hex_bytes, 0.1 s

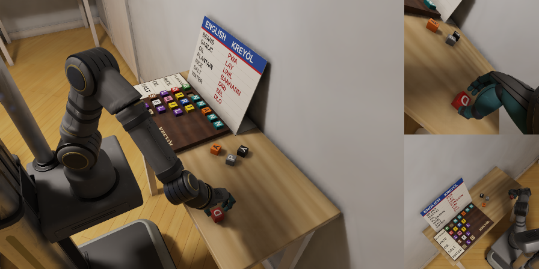R 42 713 435, 0 100 0, 89 0 46, 36, tips 13 15 105, 18 64 106, 3 64 105. Base. Camera 755, 0 69 72, 100 0 0

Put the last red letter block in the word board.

7FE80383480080080091F8008198008007F18008007EC800800800800
